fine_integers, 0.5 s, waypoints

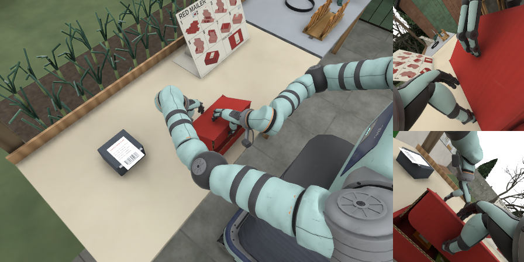R 431 25 121, 24 0 -97, 97 1 24, 61, tips 13 3 104, 18 77 105, 3 77 105. L 547 43 77, -10 -1 -99, -7 100 0, 68, tips 12 0 105, 17 -80 105, 3 -80 105. Base. Camera 197 457 829, 34 -42 -84, -75 -66 3
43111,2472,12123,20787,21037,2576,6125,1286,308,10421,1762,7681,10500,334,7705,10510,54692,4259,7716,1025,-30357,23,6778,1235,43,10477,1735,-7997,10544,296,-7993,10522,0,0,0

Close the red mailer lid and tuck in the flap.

42720,2478,11415,20564,20799,3047,4693,1288,849,10518,1761,7497,10559,326,7440,10505,54720,4268,7706,1027,-30355,15,7003,1260,169,10474,1749,-8022,10541,298,-8015,10522,9,9,2
